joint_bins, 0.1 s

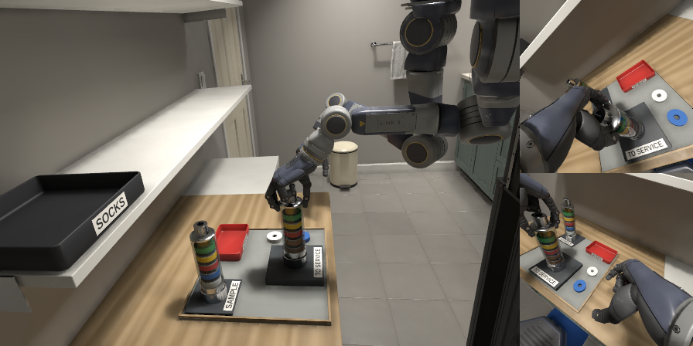R joints 37 0 4 102 43 -94 -38, 375 -267 180, -9 41 -91, 98 21 0, 44, tips 15 7 125, 16 87 126, 6 44 74, -10 40 66, -21 39 60. L joints -102 54 95 99 -58 -54 9, 424 -27 208, -1 -1 -100, -100 -8 1, 52, tips 15 -14 124, 24 -81 125, 6 -80 125, -10 -41 57, -22 -41 52. Torso joints 756. Base. Camera 346 735 632, 18 -90 -40, -98 -15 -10

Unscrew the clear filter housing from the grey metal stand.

128 128 128 128 128 128 128 117 128 128 128 128 128 128 128 128 128 128 128 128 128 128 128 133 133 124 115 97 117 177 98 128 128 128 128 128 128 128 127 128 128 128 128 128 128 128 128 128 128 128
